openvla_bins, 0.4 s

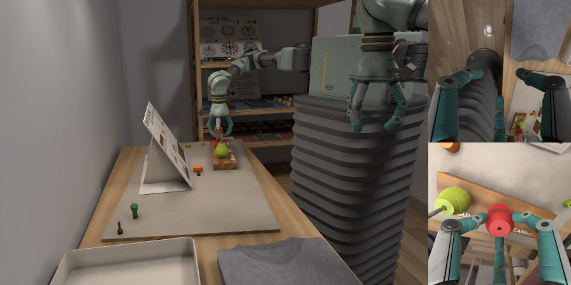R 26 -36 1374, 3 95 30, 12 -30 95, 49, tips 0 -33 147, 29 17 147, -28 16 146. L 332 -43 651, 3 95 30, -77 21 -61, 66, tips 0 41 146, 36 -21 146, -35 -20 146. Base. Camera 1306, -3 -95 -30

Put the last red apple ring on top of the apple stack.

129 138 131 128 128 128 62 128 128 127 128 128 128 128 128 128 128 128 128 128 128 128 118 128 128 128 128 128 128 128 128 128 128 128 128
